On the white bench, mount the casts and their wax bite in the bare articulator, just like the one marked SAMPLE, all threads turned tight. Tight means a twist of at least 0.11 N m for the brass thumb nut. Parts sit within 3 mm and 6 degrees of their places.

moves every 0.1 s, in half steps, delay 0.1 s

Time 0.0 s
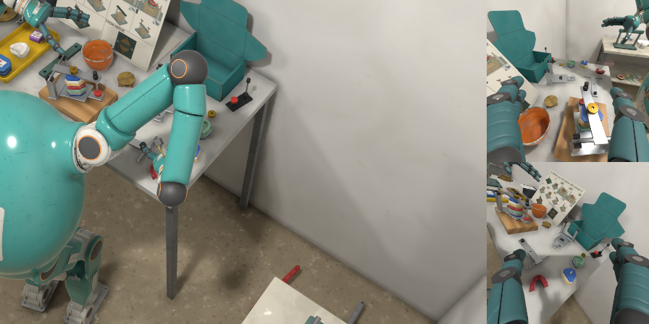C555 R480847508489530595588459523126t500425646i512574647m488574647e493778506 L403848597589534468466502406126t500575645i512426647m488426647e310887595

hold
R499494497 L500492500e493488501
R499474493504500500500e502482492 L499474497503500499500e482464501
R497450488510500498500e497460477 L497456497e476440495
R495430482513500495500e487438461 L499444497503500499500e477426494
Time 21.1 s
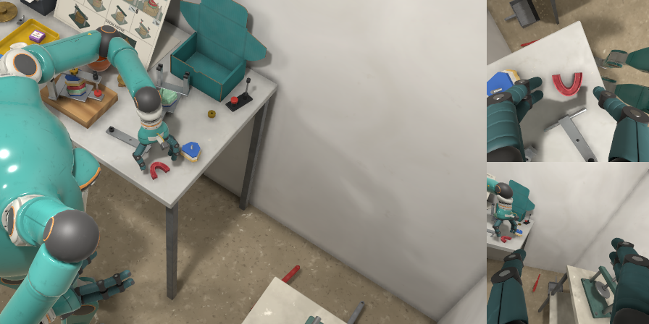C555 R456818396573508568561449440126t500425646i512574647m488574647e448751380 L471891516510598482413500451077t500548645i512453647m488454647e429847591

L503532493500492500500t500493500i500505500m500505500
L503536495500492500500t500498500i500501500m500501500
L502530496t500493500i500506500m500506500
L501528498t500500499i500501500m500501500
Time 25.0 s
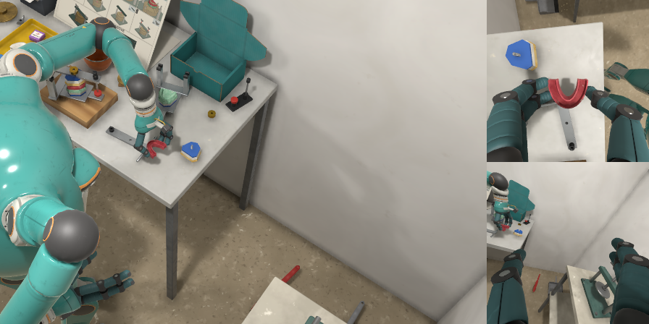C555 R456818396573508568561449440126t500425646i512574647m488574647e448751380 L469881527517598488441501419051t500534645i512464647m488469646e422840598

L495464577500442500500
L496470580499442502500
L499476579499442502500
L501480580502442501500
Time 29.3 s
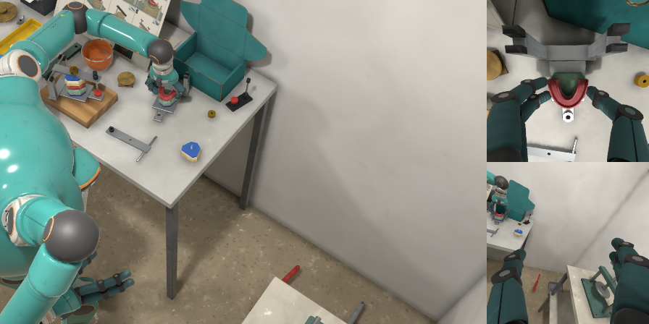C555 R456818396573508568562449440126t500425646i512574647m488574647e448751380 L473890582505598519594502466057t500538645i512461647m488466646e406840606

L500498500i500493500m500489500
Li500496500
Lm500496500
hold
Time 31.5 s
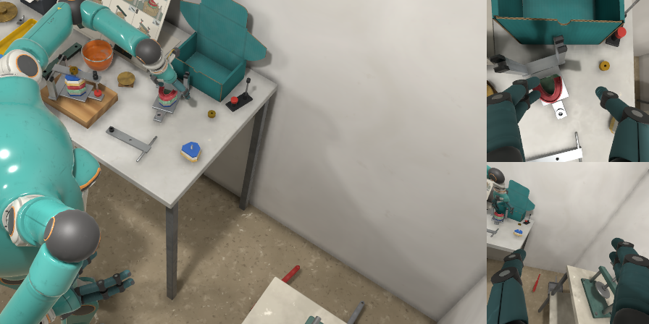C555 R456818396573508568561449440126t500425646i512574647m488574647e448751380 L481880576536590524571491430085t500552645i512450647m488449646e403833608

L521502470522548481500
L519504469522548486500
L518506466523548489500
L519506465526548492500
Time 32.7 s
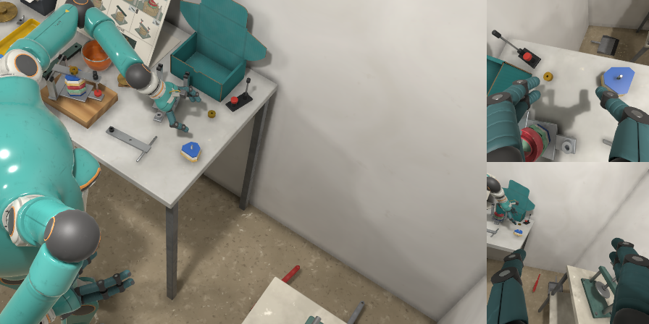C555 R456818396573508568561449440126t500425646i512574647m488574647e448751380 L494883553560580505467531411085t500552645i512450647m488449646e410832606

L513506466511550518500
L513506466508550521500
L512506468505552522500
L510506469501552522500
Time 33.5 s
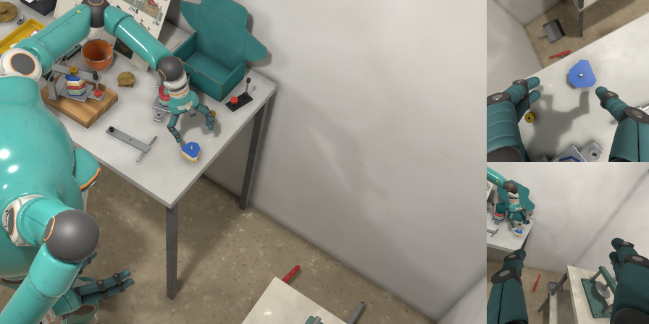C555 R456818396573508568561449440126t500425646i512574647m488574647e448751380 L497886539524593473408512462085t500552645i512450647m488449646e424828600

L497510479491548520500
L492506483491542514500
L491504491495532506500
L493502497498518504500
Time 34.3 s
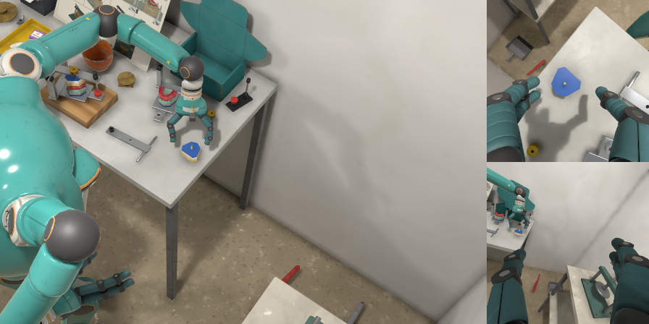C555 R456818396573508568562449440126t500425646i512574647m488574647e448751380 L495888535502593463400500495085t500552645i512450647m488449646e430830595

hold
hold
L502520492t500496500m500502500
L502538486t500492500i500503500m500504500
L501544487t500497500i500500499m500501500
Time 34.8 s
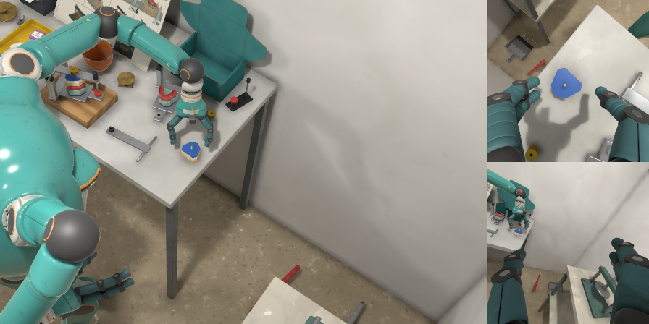C555 R456818396573508568562449440126t500425646i512574647m488574647e448751380 L495892534502593463400500495081t500549645i512450647m488450646e431833594

L501538494501498498500t500495500i500503500m500503500
L499534497t500494500i500504500m500505500
L499530497t500492500i500506501m500506501
L501518498t500503500i500501500m500500501
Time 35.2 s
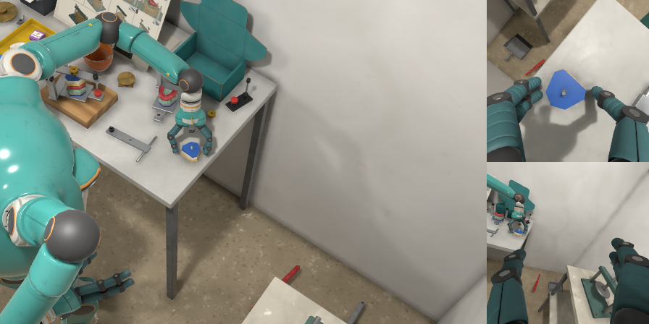C555 R456818396573508568561449440126t500425646i512574647m488574647e448751380 L495899533503593463400500494070t500542645i512454647m488455647e431836593

Lt500506500m500498500
L500502500
hold
Lm500498500
Lm500498500
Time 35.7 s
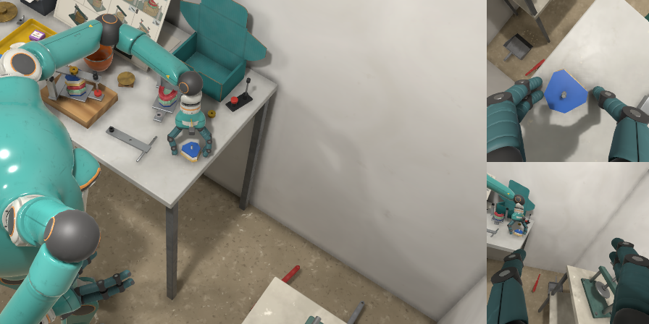C555 R456818396573508568562449440126t500425646i512574647m488574647e448751380 L495900533503593463400501494077t500548645i512453647m488454647e431837593

Lt500495500i500505500m500505500
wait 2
Lt500495500i500505500m500505500
Lt500495500i500505500m500505500
Li500505500m500505500
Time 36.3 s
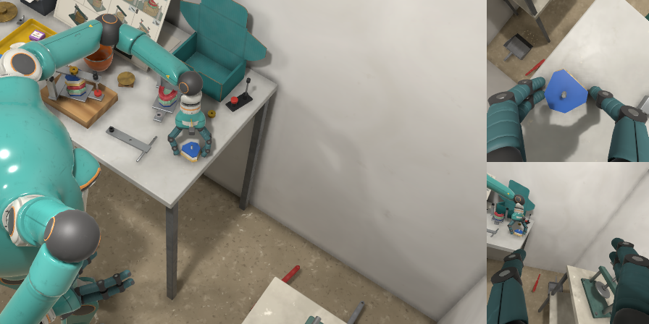C555 R456818396573508568562449440126t500425646i512574647m488574647e448751380 L495900533503593463400501494065t500541645i512460647m488458646e431837593

Lt500495500i500505500m500505500
Lt500495500i500505500m500505500
Lt500495500i500505500m500505500
Lt500501500i500505500m500501500
Lt500499500i500501500
Lt500493499i500505499m500505500
Lt500486497i500508498m500510499
Lt500483496i500512497m500513498
L500494500i500512498
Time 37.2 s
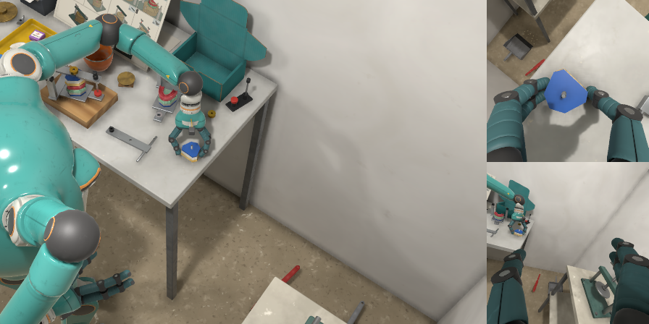C555 R456818396573508568562449440126t500425646i512574647m488574647e448751380 L495900533503593463400501494054t500535645i512466647m488461646e431837593

L500482500t500484497i500513498m500514499
L502470501
L502468501
L501476498m500513498
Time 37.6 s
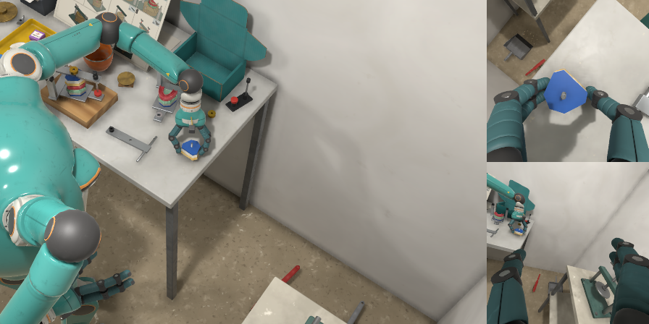C555 R456818396573508568561449440126t500425646i512574647m488574647e448751380 L495896533503593463400500494053t500535645i512466647m488462647e431835594

hold
L500498500
hold
hold
L497468501500486500500
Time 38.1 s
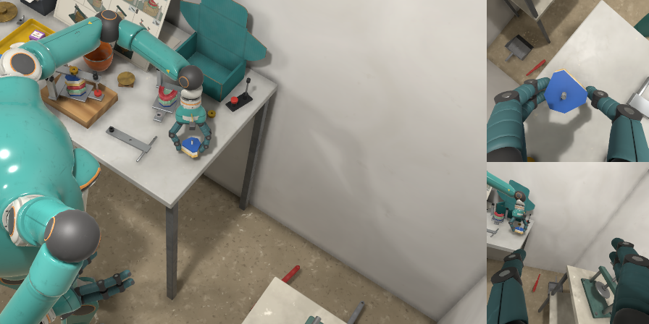C555 R456818396573508568561449440126t500425646i512574647m488574647e448751380 L495894533503593463400500494053t500535645i512467647m488462647e431834594

L495436502500468500500
L492420507500454500500e476448524
L490424513500446500500
L489432519500442500500
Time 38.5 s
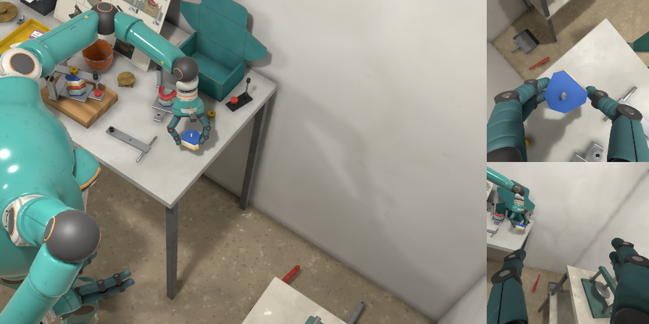C555 R456818396573508568561448440126t500425646i512574647m488574647e448751380 L494881534512593466405500469053t500535645i512467647m488462647e426824598

L487442523500442500500
L487452527500442500500
L488460530500442500500
L488466532500442500500
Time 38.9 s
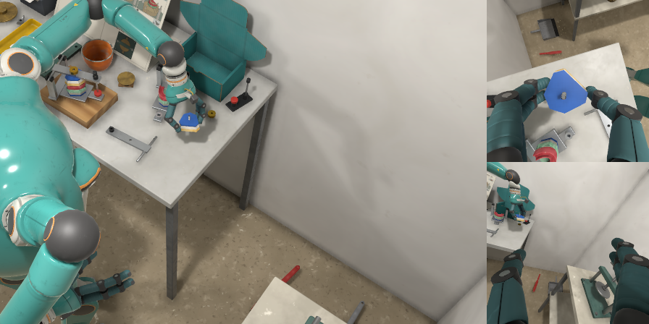C555 R456818396573508568562449440126t500425646i512574647m488574647e448751380 L492870539525593474427501432053t500535645i512467647m488462647e420817603

L488470532499442502500
L487476534499442502500
L486480535499444502500
L488484536501444503500e485478504
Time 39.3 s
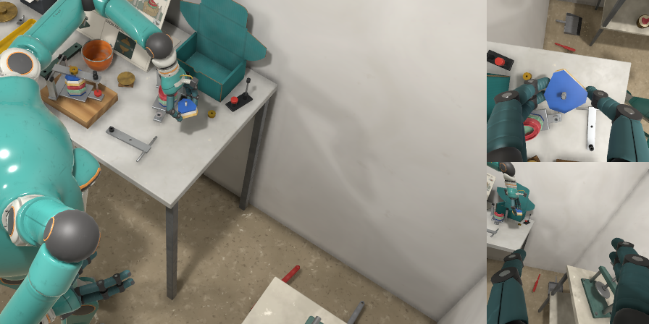C555 R456818396573508568562449440126t500425646i512574647m488574647e448751380 L489864547533594487462501407053t500535645i512467647m488462647e415813605

L488488536502442501500e488478503
L488492536500442500500
L487496538499442502500
L487496538499442502500
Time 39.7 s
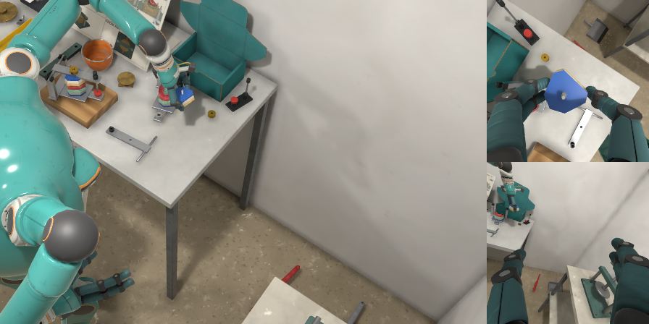C555 R456818396573508568562449440126t500425646i512574647m488574647e448751380 L487862555534594502504501400053t500535645i512467647m488462647e413809605

L488500536500442500500
L488502536500442500500
L488504536499442502500
L488508536499442502500
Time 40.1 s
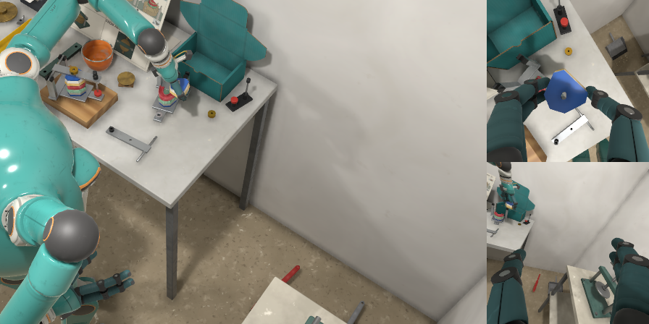C555 R456818396573508568561449440126t500425646i512574647m488574647e448751380 L484862564529594516546501411053t500535645i512467647m488462647e412809605

L489510534500442500500
L489512534500442500500
L489516534499442502500e505500498
L489520534499442502500
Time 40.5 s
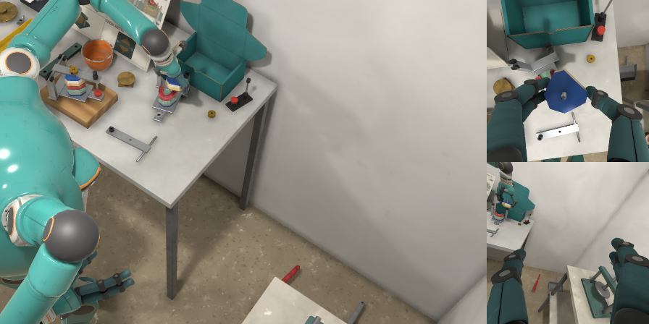C555 R456818396573508568561449440126t500425646i512574647m488574647e448751380 L481864572519595526579501439053t500535645i512467647m488462647e414810605

L489520533498444499500
L488524530498444499500
L487526527500442500500
L489530524500442500500
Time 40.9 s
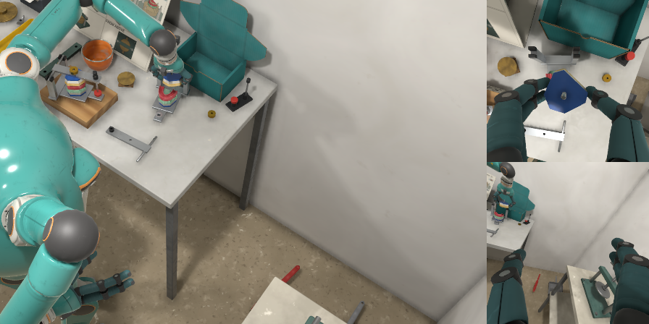C555 R456818396573508568562449440126t500425646i512574647m488574647e448751380 L478869579506595531597501478053t500535645i512467647m488462647e415812604

L491532520498444499500
L489538515498444499500
L489542510498446499500
L492538503500454500500
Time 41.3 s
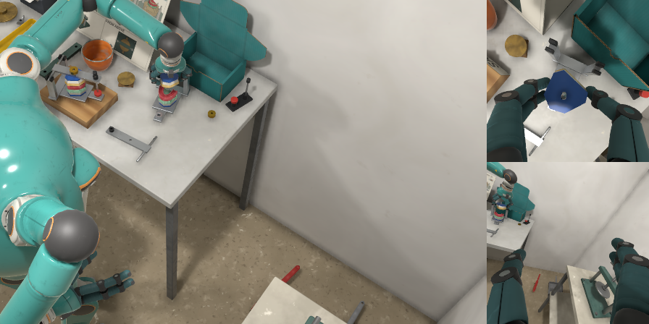C555 R456818396573508568562449440126t500425646i512574647m488574647e448751380 L476877583493595530598501520053t500535645i512467647m488462647e417817604

L495530497500466500500
L497518497500480500500
hold
L500500500
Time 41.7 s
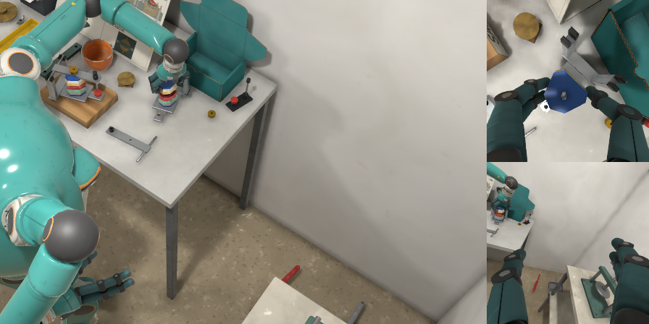C555 R456818396573508568562449440126t500425646i512574647m488574647e448751380 L474882583486595528591501541053t500535645i512467647m488462647e418820603

hold
hold
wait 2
L501504498498500499500
L501510498
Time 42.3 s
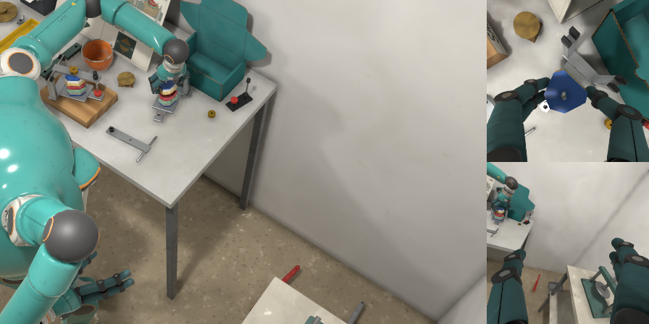C555 R456818396573508568562449440126t500425646i512574647m488574647e448751380 L474883582487595527591501541053t500535645i512467647m488462647e418820603

L500514500
L500514500
L500514500
L500514500
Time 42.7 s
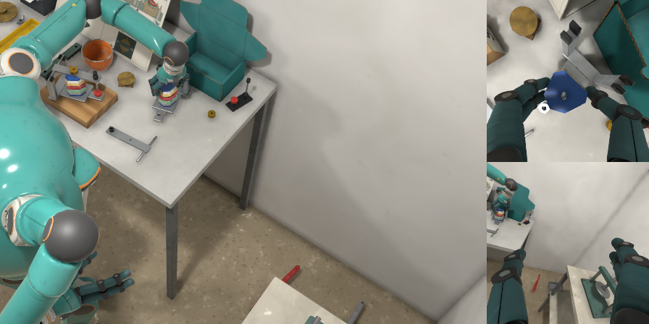C555 R456818396573508568562449440126t500425646i512574647m488574647e448751380 L475886583487595527591501541053t500535645i512467647m488462647e418821603

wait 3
Lt500488498i500509499m500510499
L500502500t500496500i500503500m500503500
Lt500501500i500499500m500499500
L500498500t500502500i500498500m500498500
L502482496t500503500i500497500m500497500
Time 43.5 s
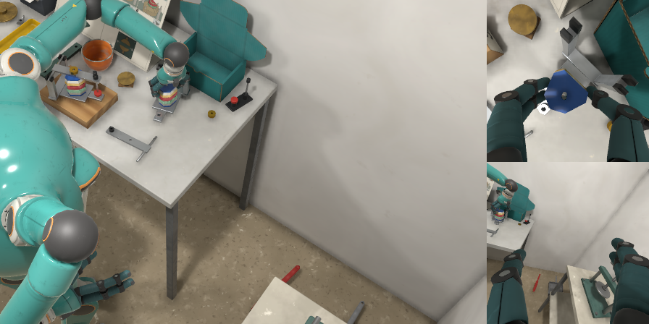C555 R456818396573508568562449440126t500425646i512574647m488574647e448751380 L475886582487595527591501541056t500537646i512466647m488461647e418822603

L503466495t500504500i500496500m500496500
L503458493t500510500i500489500m500490500e503474499
L501464494m500494500
L502478496i500492500
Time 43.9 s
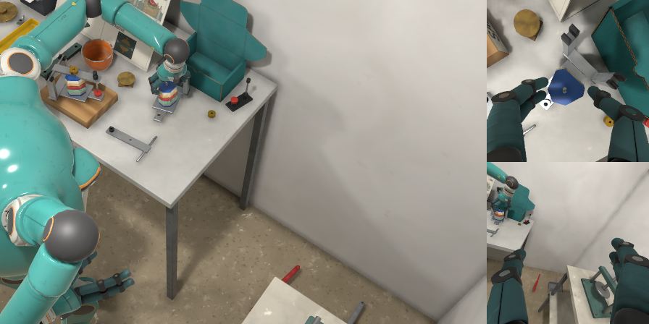C555 R456818396573508568562449440126t500425646i512574647m488574647e448751380 L475880581487595527591501541069t500543646i512459647m488455647e419817603

hold
hold
hold
L527486495494488495500t500491500i500508500m500508500
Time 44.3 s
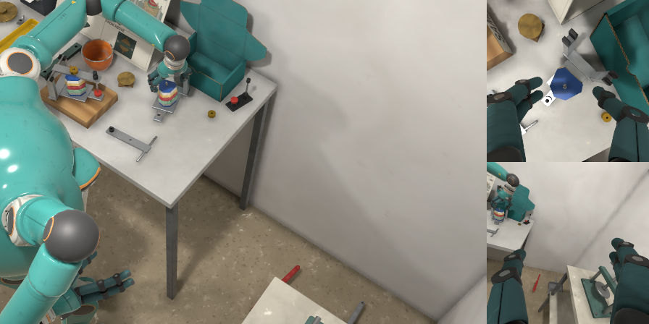C555 R456818396573508568561449440126t500425646i512574647m488574647e448751380 L475878581487595527591501541077t500547646i512454647m488453647e419817603

L558472489486474491500t500488500i500512500m500512500
L584470481481464489500t500488500i500512500m500512500
L600476480479458484500t500489500i500512500m500512500
L605486482479454479500t500498500i500502500m500502500
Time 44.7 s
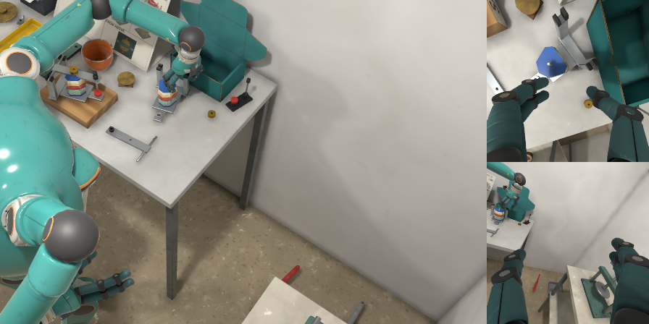C555 R456818396573508568561449440126t500425646i512574647m488574647e448751380 L492872577490599512579501562052t500535646i512466647m488465647e428817597

L604496489480454477500t500493499i500506499m500506499
L602512499480454476500t500499500i500501500m500501500
L600526509483454475500t500493499i500506499m500506499
L588546525488456474500t500498500i500503500m500503500
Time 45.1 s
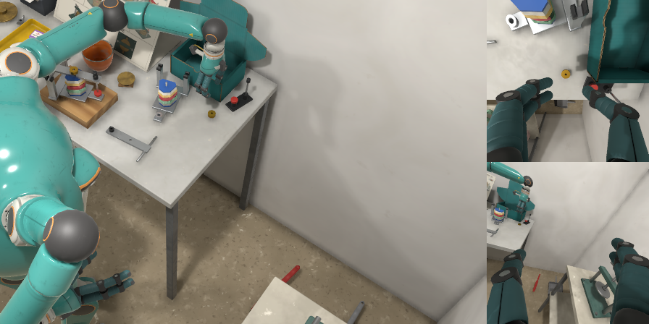C555 R456818396573508568561449440126t500425646i512574647m488574647e448751380 L514874576505600496553501585044t500530645i512470646m488469646e438821589

L575560539491462476500t500495499i500503499m500503499
L550560545495472482500t500490498i500507499m500507499
L528548539497482488500t500501500i500500501m500500501
L511528523i500499501m500499501
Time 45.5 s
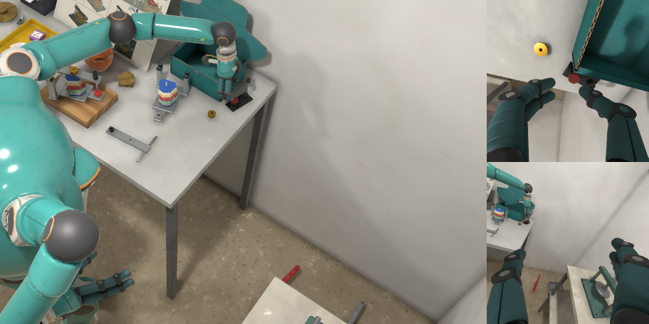C555 R456818396573508568562449440126t500425646i512574647m488574647e448751380 L527886584519598493533501595031t500523644i512475646m488475646e441828585

L505510509
Lt500503501
L500502500
hold
hold
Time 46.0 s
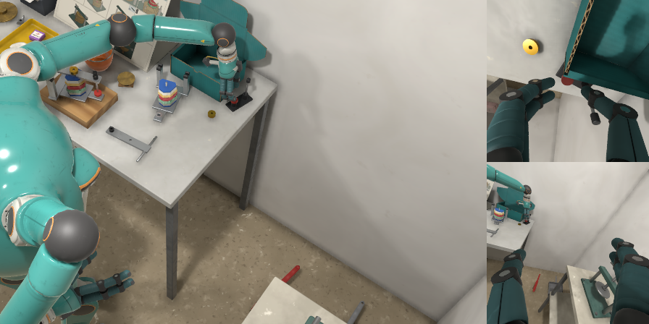C555 R456818396573508568562449440126t500425646i512574647m488574647e448751380 L527887585520598493532500595040t500529646i512473647m488472647e441828585

hold
L501482478500490500500
L501464454500480500500
L484456440500468500500
L460464440500456500500
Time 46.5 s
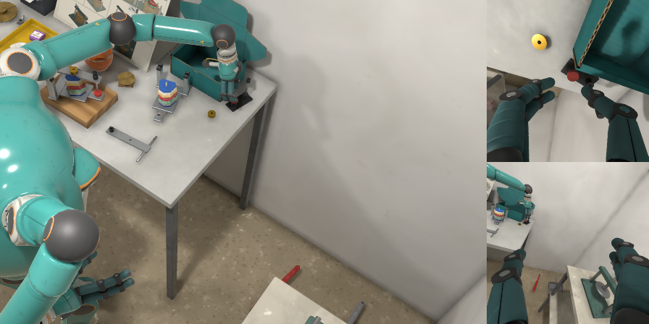C555 R456818396573508568561449440126t500425646i512574647m488574647e448751380 L527882578521598495522500597040t500529646i512473647m488472647e440826587

L435496464500456500500
L422528488500464500500
L433542507497478501500
L454536514497490501500
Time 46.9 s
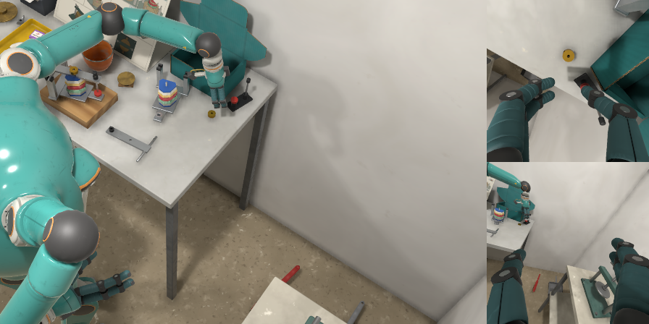C555 R456818396573508568562449440126t500425646i512574647m488574647e448751380 L513883572521598502494499600040t500529646i512472647m488472647e429827596

L478522510
hold
L500502500
hold
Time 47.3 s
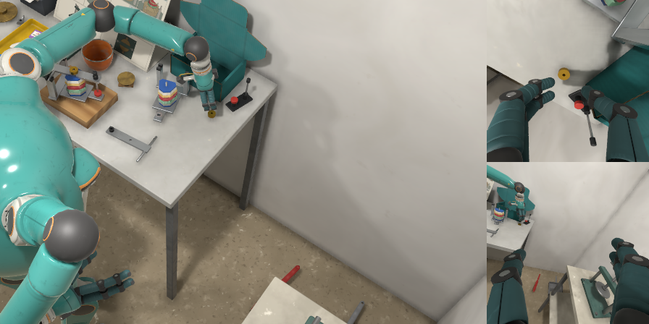C555 R456818396573508568561449440126t500425646i512574647m488574647e448751380 L509887574521598502491500600040t500529646i512472647m488472647e426828598

hold
L523488489500504500500
L548478478500512500500
L567478483500526500500
L572488500502540501500
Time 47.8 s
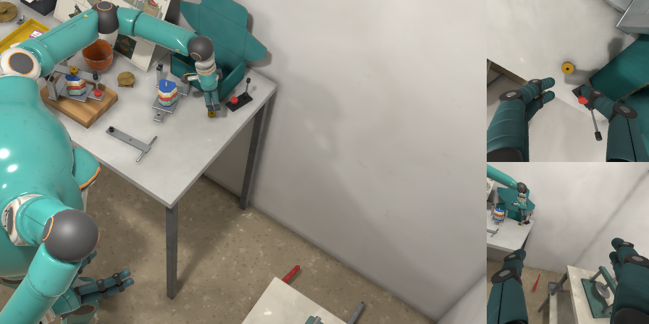C555 R456818396573508568561448440126t500425646i512574647m488574647e448751380 L515884571521598500498500600040t500529646i512472647m488472647e434827592

L558504531502548501500
L540520556500548500500
L520524562501536498500
L509518553501524498500
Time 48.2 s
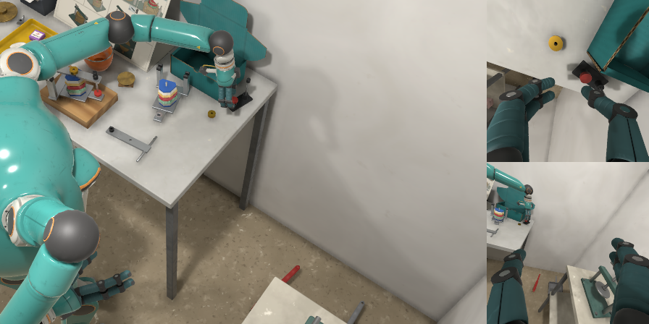C555 R456818396573508568562449440126t500425646i512574647m488574647e448751380 L527886579519598493530501595040t500529646i512472647m488472647e441828585

L502510534501512498500
hold
L500502500
hold
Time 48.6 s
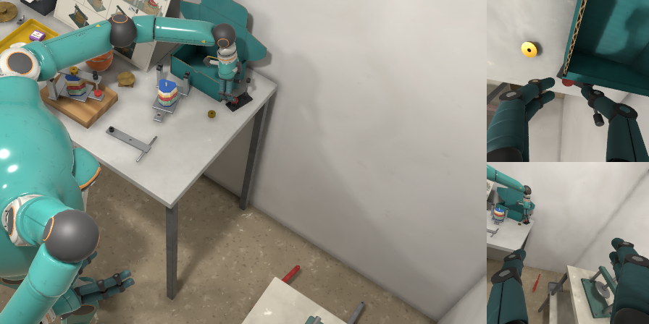C555 R456818396573508568561449440126t500425646i512574647m488574647e448751380 L527888584520598492538500593040t500529646i512472647m488472647e441828585

L500502500
hold
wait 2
L490490484502512505500
L478482468504524511500
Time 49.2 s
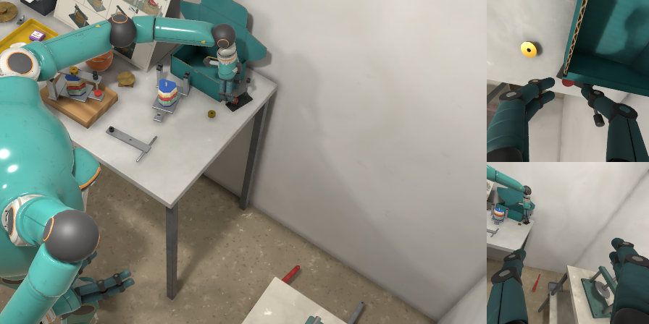C555 R456818396573508568562449440126t500425646i512574647m488574647e448751380 L527888584519598492538500592040t500529646i512472647m488472647e441828585

L469482457508534512500
L463492452509540515500
L458502458510544516500
L455510473510542516500
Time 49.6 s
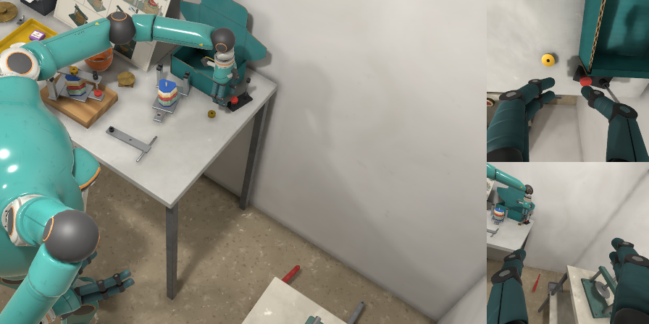C555 R456818396573508568561449440126t500425646i512574647m488574647e448751380 L519885575508600494562500579040t500529646i512472647m488472647e441826586

L456516495510534511500
L465516510507524508500
L479512512
L494504504501504503500
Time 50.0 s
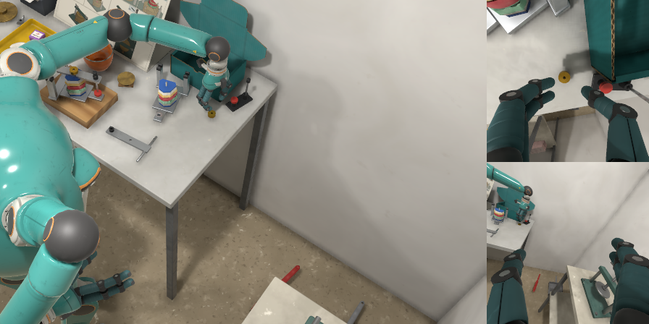C555 R456818396573508568562449440126t500425646i512574647m488574647e448751380 L511888574500600500578500563040t500529646i512472647m488472647e438827589

hold
L501500498
hold
hold
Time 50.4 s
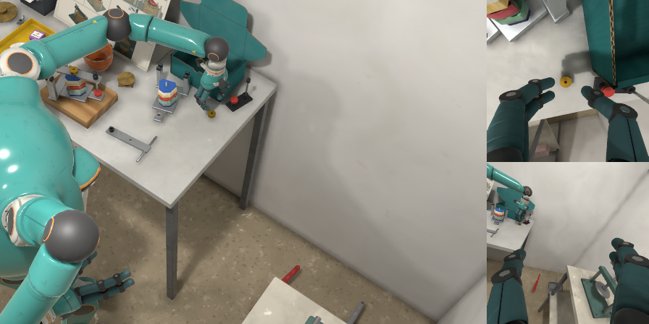C555 R456818396573508568561449440126t500425646i512574647m488574647e448751380 L510889574499600501578500562040t500529646i512472647m488472647e438827588

hold
L499520497499500497500t500498500i500501500m500501500
L499540497t500493498i500505499m500505499
L498546499t500498500i500502500m500502500
L500536500t500493498i500506499m500506499
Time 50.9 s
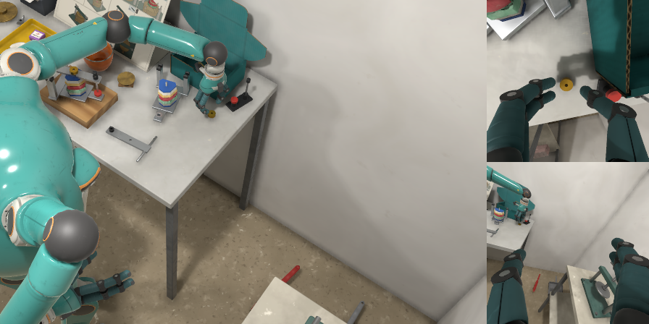C555 R456818396573508568562449440126t500425646i512574647m488574647e448751380 L510895574500600500578500562033t500525645i512475646m488475646e437830588

L498522499t500500501i500501500m500502500
Lt500496499i500504499m500504499
Lt500502501i500499500m500499500
Lt500501501m500499501
Lt500498501i500502501m500502501
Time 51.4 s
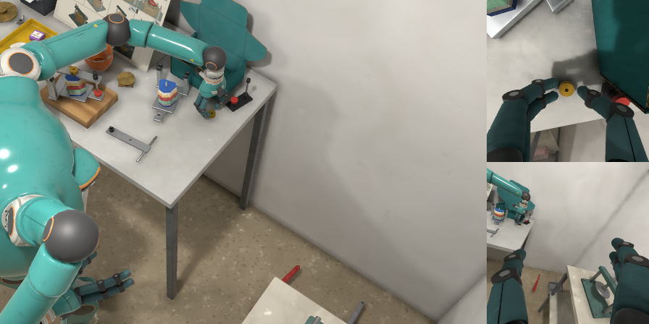C555 R456818396573508568561449440126t500425646i512574647m488574647e448751380 L510898574500600500578500562030t500524645i512477646m488477646e437831588

Lt500496501i500503501m500504501
Lt500495500i500504501m500505500
Lt500495500i500505500m500506500
Lt500494500i500506500m500506500
Lt500494500i500506500m500505500
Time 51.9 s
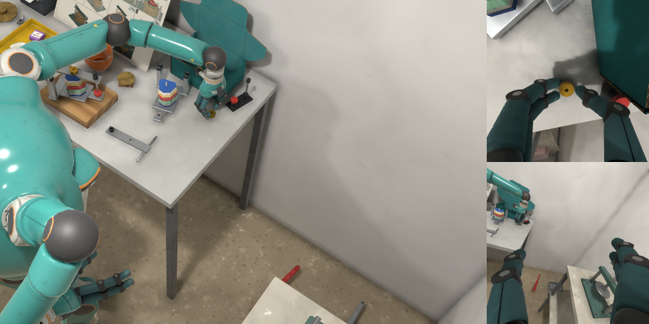C555 R456818396573508568562449440126t500425646i512574647m488574647e448751380 L510898574500600500578500562020t500519646i512481647m488482647e437831588

Lt500495500i500505500m500506500
Lt500494500i500506500m500506500
Lt500494500i500506500m500506500
Lt500494500i500506500m500506500
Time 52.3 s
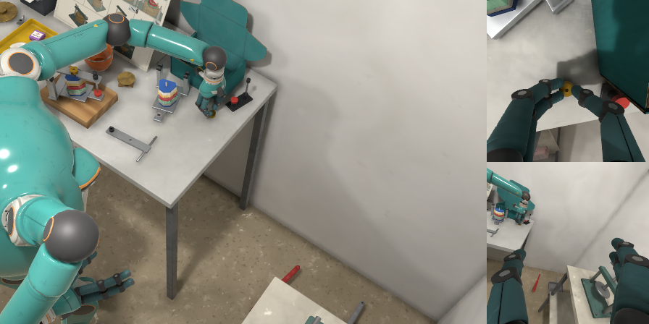C555 R456818396573508568562449440126t500425646i512574647m488574647e448751380 L510898574500600500578500562007t500512646i512488647m488489647e437831588

Lt500494500i500506500m500506500
Lt500499499i500502499m500501499
L500498500t500495498i500504498m500504498
L500488500t500492496i500507497m500507497
